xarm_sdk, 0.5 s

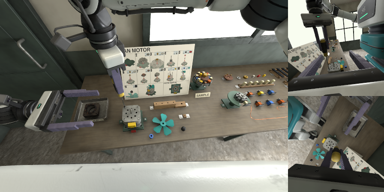R 401 92 1057, 0 0 -100, 88 48 0, 29. L 327 177 1038, 9 -99 -6, -100 -9 0, 113. Base. Head -1 54. Camera 143 -1 1352, 59 -1 -81, -2 -100 0
right.set_servo_cartesian([401.4, 91.9, 1056.9, -179.9, 0.2, 118.7])
right.set_gripper_position(190)
left.set_servo_cartesian([327.4, 177.3, 1038.1, -179.9, -86.8, -84.8])
left.set_gripper_position(748)
base.move(0.0, 0.0, 0.0)
head.move(-1.0, 54.0)

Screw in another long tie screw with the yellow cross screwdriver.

right.set_servo_cartesian([401.4, 92.4, 1060.0, -180.0, 0.0, 125.0])
right.set_gripper_position(2)
left.set_servo_cartesian([327.7, 177.5, 1037.7, -180.5, -86.7, -84.3])
base.move(0.0, -0.1, 0.0)
